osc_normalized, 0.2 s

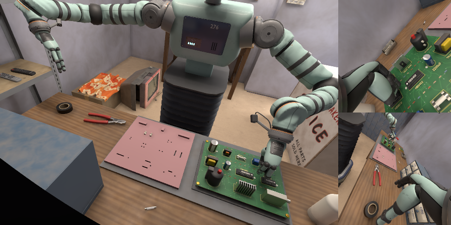R 400 -500 202, -1 0 -100, 51 86 0, 81, tips 13 -10 103, 18 89 104, 3 90 105. L 483 306 68, 0 0 -100, -100 1 0, 0, tips 18 -37 67, 15 -40 105, 6 -37 63. Camera 888 86 525, -76 -18 -62, -32 94 11

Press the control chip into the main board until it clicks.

[0.002, -0.002, -0.002, 0.000, 0.000, 0.000, -1.00, 0.000, 0.000, 0.000, 0.000, 0.000, 0.000, 0.000, 0.000, 0.000, 0.001, -0.137, -0.042, 0.000, 0.000, 0.000, 1.00, 0.000, 0.000, 0.000, -0.001, -0.009, 0.001, 0.000, 0.000, 0.000]
